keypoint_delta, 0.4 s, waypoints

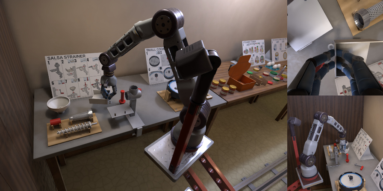R -154 621 861, -1 100 1, -100 -1 3, 0, tips 18 -6 145, 18 6 145, -18 6 146, -18 -6 146. Base. Camera 734, 6 57 82, 99 -10 0

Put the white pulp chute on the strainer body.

R543458418498499486507499511t500531477i500458464m500457464r500543463 B500500500
